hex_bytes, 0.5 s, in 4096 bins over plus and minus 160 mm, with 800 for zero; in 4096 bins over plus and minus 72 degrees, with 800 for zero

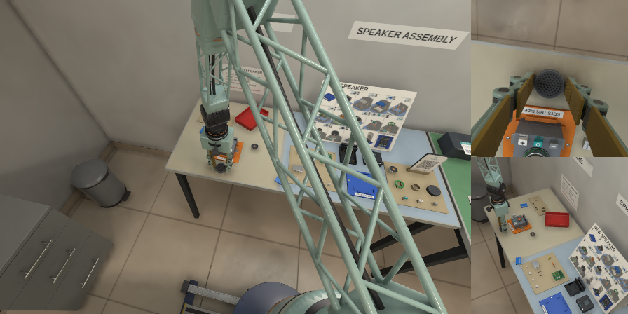R -72 872 573, 0 100 0, -98 0 22, 58. Base. Camera 901, 0 81 58, 100 0 0

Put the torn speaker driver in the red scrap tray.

80080073B800800800AB3800800800
